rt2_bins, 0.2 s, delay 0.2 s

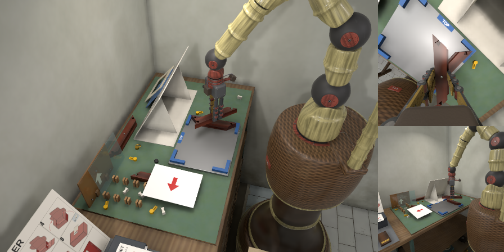R 414 -179 117, -2 -1 -100, 39 -92 0, 31. Base. Camera 576 845 1035, -3 -72 -69, -100 7 -3

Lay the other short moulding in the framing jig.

0 143 164 124 128 128 91 255 128 128 128
